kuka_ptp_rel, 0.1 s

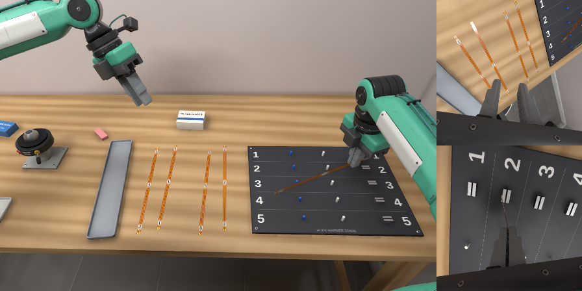R joints 87 64 -84 78 85 -91 -105, 636 -549 49, 3 -4 -100, -89 -47 0, 1. L joints 102 21 -85 82 119 -81 34, 605 -32 219, -14 -44 -89, -44 -78 45, 24. Torso joints 502. Camera 86 -294 610, 70 12 -70, 15 -99 -2

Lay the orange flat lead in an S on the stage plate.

R: GRIP(0.5)
